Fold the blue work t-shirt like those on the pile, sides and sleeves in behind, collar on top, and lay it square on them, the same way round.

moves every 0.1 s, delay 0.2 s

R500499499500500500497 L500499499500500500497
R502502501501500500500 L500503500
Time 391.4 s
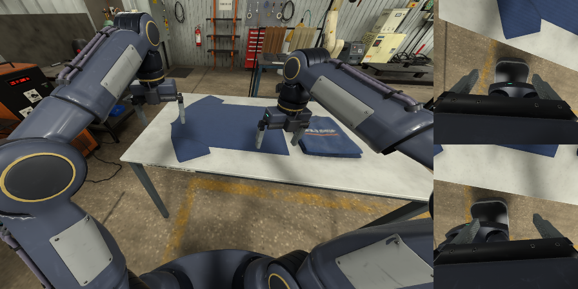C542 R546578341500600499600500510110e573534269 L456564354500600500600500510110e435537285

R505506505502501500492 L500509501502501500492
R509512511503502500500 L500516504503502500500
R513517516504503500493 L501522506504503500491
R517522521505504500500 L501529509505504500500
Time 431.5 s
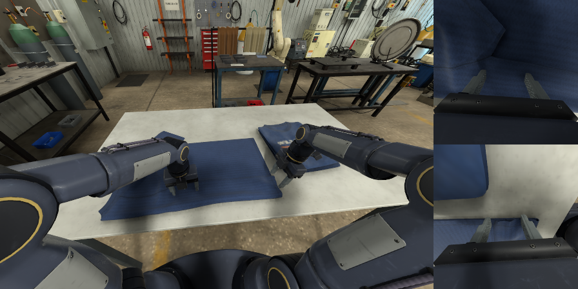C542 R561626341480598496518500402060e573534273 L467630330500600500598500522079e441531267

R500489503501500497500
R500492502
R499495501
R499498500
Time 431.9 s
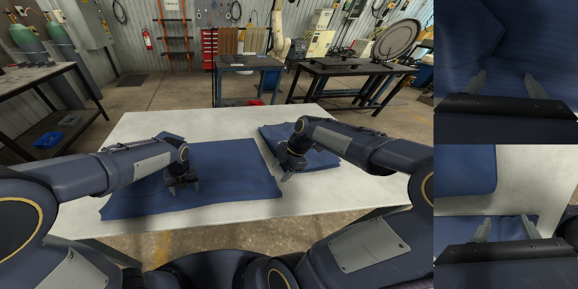C542 R562620344486599497518500402060e573534272 L467630330500600500598500522079e441531267

hold
hold
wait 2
R499498502500500499500 L499495499
R498496506 L498488500
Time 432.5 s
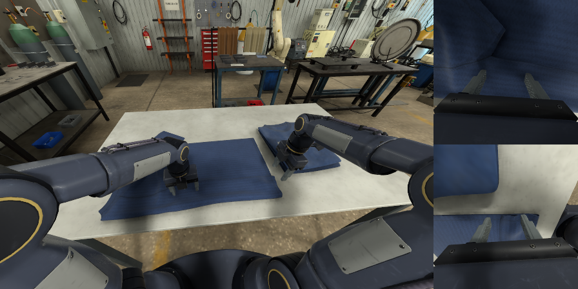C542 R562619344486599497519500402060e573534272 L467630330500600500598500522079e441531267

R496495513501500499500 L496480504
R494494519501500498497 L494474509501500500495
R492494524500501497500 L489475519503501501500
R491496526 L483481529504502501491
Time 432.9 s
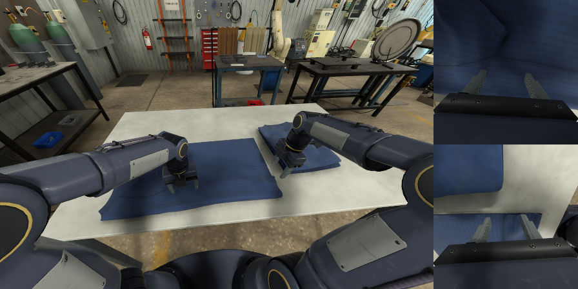C542 R561618348487599498518500402060e572534277 L466624331500600500598500522079e439530265

R492497524501501498496 L480486534504502501500
R492497522501501498496 L479488536504501500492
R492497521 L479491536504501500500
R493498520501501499500 L480493536503501501497e510505522
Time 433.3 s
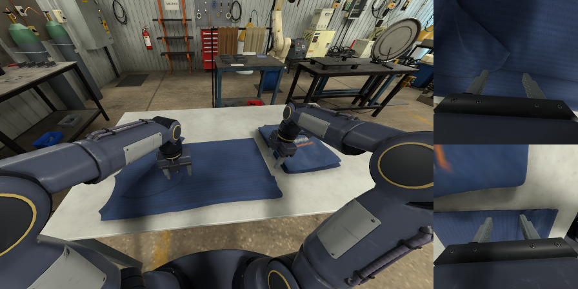C542 R558617358490600498517499401055e569536284 L460616341499600505598500520070e439531268

R493498520501501498500 L479493537503502501500e511506524
R493499521501501498497 L479494537503501501496e507508526
R493499521 L479496537504501501500e504510527
R493499521500500499500 L480497538504501500497
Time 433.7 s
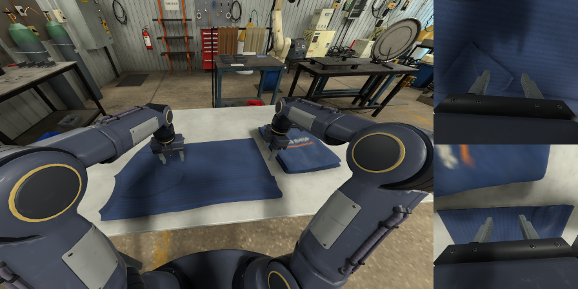C542 R555616367493600499516500401053e566537292 L452613357499600509598500518064e443533277

R494499522500501498500 L480498537505501500500
R493500523501501498497 L480500538505501501497
R493501523 L481502538506501501500
R493502524501500499500 L481503538506501501497
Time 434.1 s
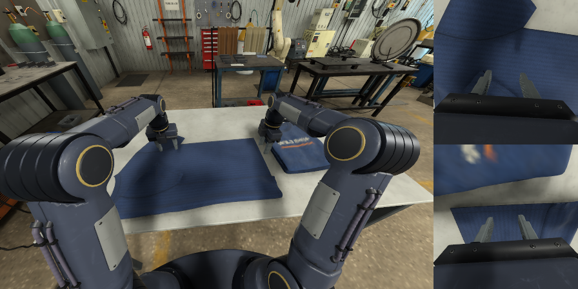C542 R552616377495600499515499401050e562541301 L443612374499599514599499516057e444538289

R494504524 L480504538506501501500
R494505524500501499497 L481505539506501501496
R494506523500501499500 L482507538506501501500
R494506523 L482508537506500501497
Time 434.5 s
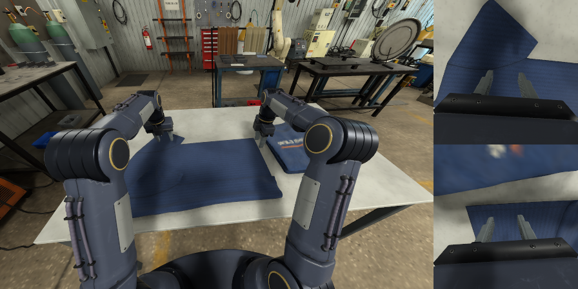C542 R550617387497600500515500401047e558546310 L435613391497598522599500515051e443545300

R494507523501500499500 L483510537507500501500
R495508522501501498497 L484512536506501501497
R496508520 L485512532506501501500
R496507517 L488512527505500501500
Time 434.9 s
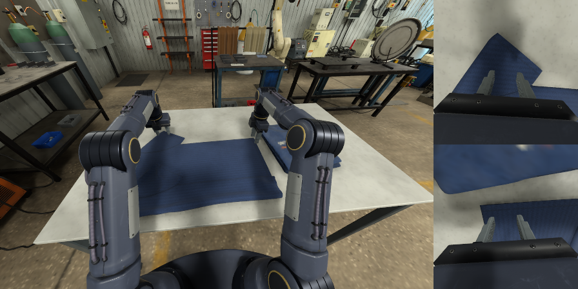C542 R547620399498600500514500401041e553556322 L426618409496595531599500514041e439559315

R497505512 L491508520504500501500
R498503508500500499500 L494506514
R500501503 L496502507502500500500
R500500500
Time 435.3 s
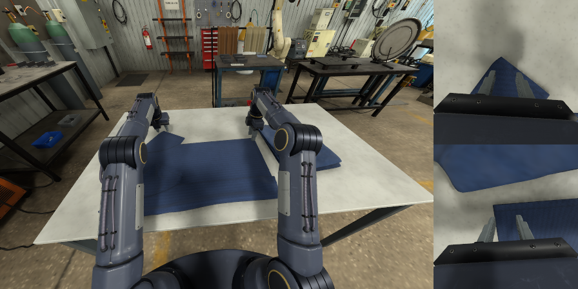C542 R546623405499600500513500401041e551561326 L422622419495593536599500513041e438567320

R501499499501500500500
hold
hold
R502505499 L499506501
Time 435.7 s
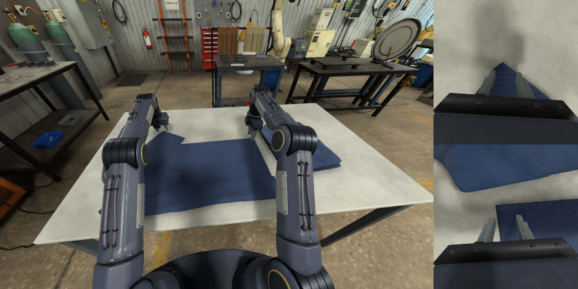C542 R546624406500600500513500401041e550562328 L421623422495593537599500513041e437569322

R503511498 L498511502
R504513498 L498513503
R503510499 L500510503
R502507499 L500507503
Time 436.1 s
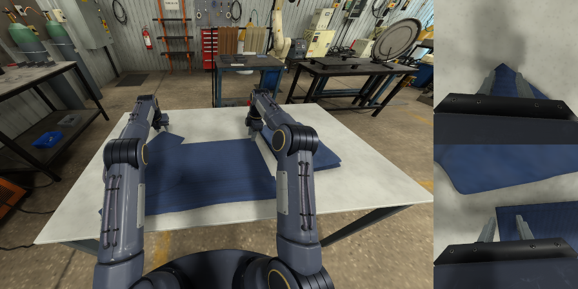C542 R546627406500600500513500401041e551562328 L420626422495593537599500513041e437571323

R501505499 L500505502
R500503499 L500503500500500500497
R500501499500500500493 L500502499500500500492
R500501498
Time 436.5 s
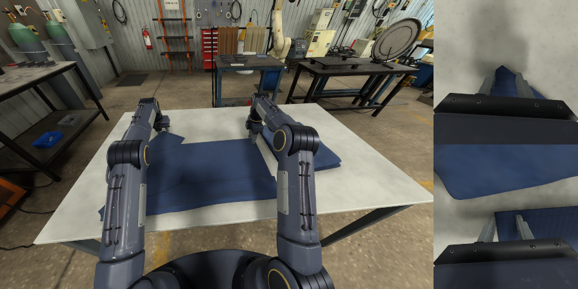C542 R547630406500600500513500401041e552563328 L420629424495593537599500513041e436573324

R500501497500500500490 L500502499500500500490
R500500497500500500493 L500502498500500500494
R500500497500500500490 L500501498500500500490
R500500497
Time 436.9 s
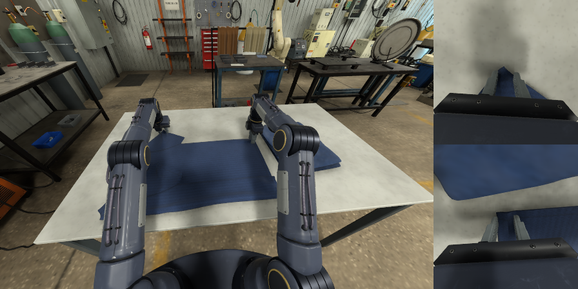C542 R547630406500600500513500401031e552563328 L420629424495593538599500513031e436573325

R500500497501500500495 L499502499499500500495
R500501497
R500501497500500500496 L500501498500500500495
R500500497
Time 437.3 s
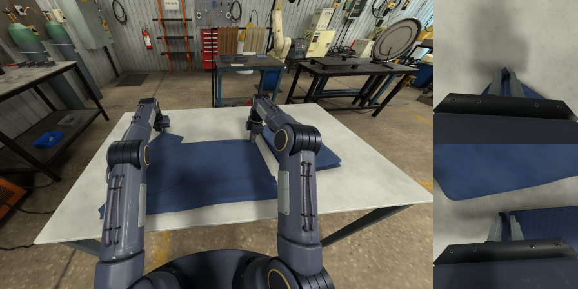C542 R547630405500600500513500401016e552561327 L420629424495593537599500513016e436573325

R500500497500500500494 L500502499500500500494
R500500497500500500494 L500502499499500500494
R500501497
hold
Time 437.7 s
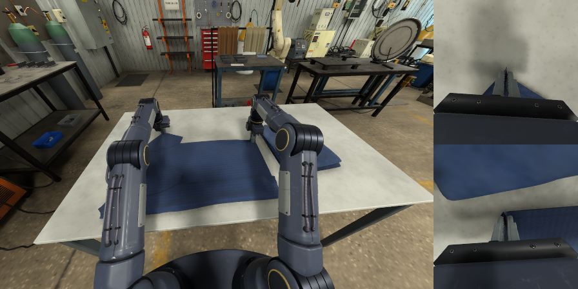C542 R547630404500600500513500401005e552560326 L420629424495593538599500513004e436573325

hold
R500500499500500500490
hold
hold
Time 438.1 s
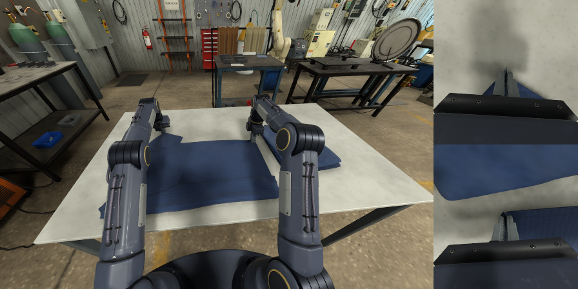C542 R547630404500600500513500401005e552560326 L420629424495593537599500513004e436574325

R500499499 L500497497
R500496498501500500500 L500492496501500501500
R500493497503500500500 L500484494
R500491496503500501500 L501477492502500500500
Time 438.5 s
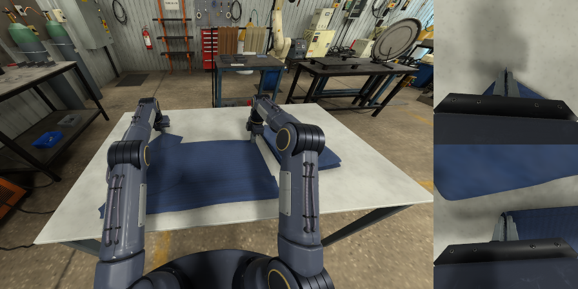C542 R548630404500600500513500401004e552560326 L420629424495593537599500513004e436574325

R500489496504500501500 L501473489502500500500
R500489495504500501500 L501471487502500500500
R501489494505500500500 L501470484502500500500
R501491494505500500500 L502472483502500500500
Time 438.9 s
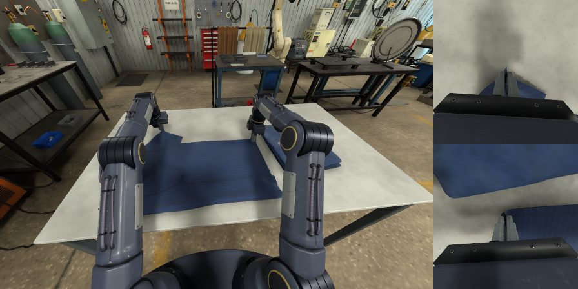C542 R548626402499600506513506401004e554555321 L421618420495592540599500513004e437564318

R500492494505500501500 L502472482502500501500
R501492494504500501500 L502472482502500501500
R501493494504500501500 L502474481e505481481
R501493493505500501500 L503475479501500500500e504480479
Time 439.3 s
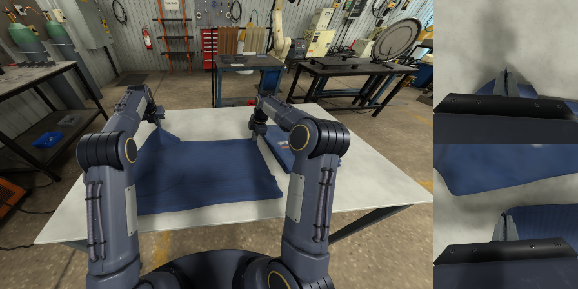C542 R548623400498599512512512402004e555551316 L421607414494590543599500513004e437556312

R501494492505500500500 L503476477502500500500e502480477
R501494492505500500500 L502478476502500500500
R501494492505499501500 L503480474502500500500
R501495492506500501500 L504483473502500500500
